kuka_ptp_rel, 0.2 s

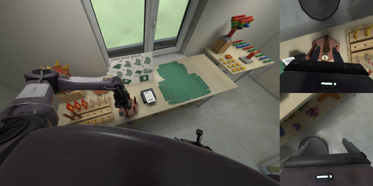R joints -60 5 10 133 -18 -52 18, 230 -260 139, 34 0 -94, 0 -100 0, 110. L joints 62 48 -97 109 -68 -26 156, 355 181 144, 0 0 -100, -17 99 0, 42. Torso joints 834. Base. Camera 119 15 822, 51 11 -85, 22 -98 0

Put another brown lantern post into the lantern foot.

L: PTP_REL {A1 1.36, A2 1.15, A3 1.26, A4 2.65, A5 -2.74, A6 0.94, A7 2.03}
